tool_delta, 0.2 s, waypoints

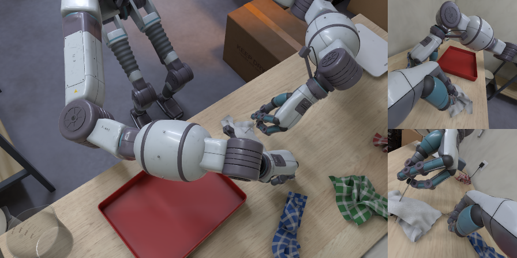R 214 887 357, 1 100 0, 97 -1 24, 0, tips 20 51 153, 30 65 154, 6 65 154. L 188 833 523, -58 76 30, 33 -12 94, 0, tips 19 -47 152, 31 -60 154, 6 -63 154. Base. Camera 1790, 0 87 50, 100 0 0

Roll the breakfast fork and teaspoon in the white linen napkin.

R507529501501500470500t501503499i500498500 L499500500500500500501t501496499i499498500m500499501 B501500500
